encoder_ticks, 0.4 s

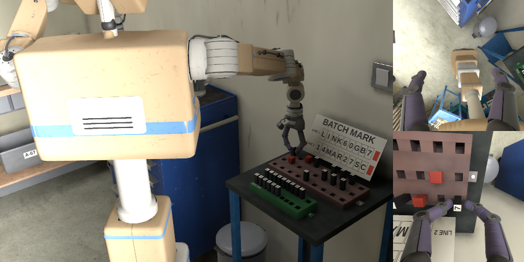R joints 68 42 -98 33 -63 9 45, 413 -523 51, 0 0 -100, 76 65 0, 21, tips 0 -19 146, 0 18 146. L joints 126 3 -110 84 -76 37 -101, 398 99 388, 0 0 -100, 0 -100 0, 126, tips 0 75 146, 0 -74 147. Torso joints 703. Base. Camera -1059 -342 859, 89 11 -44, 9 -99 -8
2818,2521,930,2429,1334,2154,2562,21,0,-19,146,0,18,146,3482,2087,793,3004,1178,2474,895,126,0,75,146,0,-74,147,703,0,0,2048

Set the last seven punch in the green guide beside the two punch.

2815,2537,942,2460,1333,2137,2571,21,0,-19,146,0,18,146,3482,2087,793,3004,1178,2474,895,126,0,75,146,0,-74,147,703,0,0,2048
